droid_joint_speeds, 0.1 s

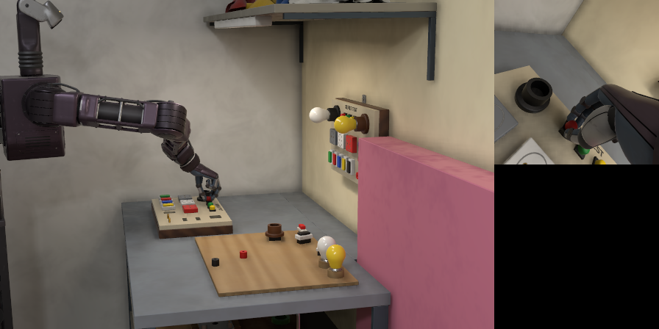R joints 83 23 -111 97 36 -65 97, 552 -20 65, 5 1 -100, 100 -2 5, 9, tips 12 29 105, 20 50 105, 5 50 105, -9 36 47, -18 35 42. Torso joints 716. Base. Camera -164 -2043 564, 38 91 -18, 92 -39 -2

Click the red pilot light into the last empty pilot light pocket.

[-0.02, 0.00, 0.00, -0.03, -0.02, 0.02, -0.01, 1.00, 0.000, 0.000, 0.000, 0.000, 0.000, 0.000, 0.000, 0.000, 0.000, 0.000, 0.000, 0.000, 0.000, 0.000, 0.000, 0.000, 0.000, 0.000, 0.00]
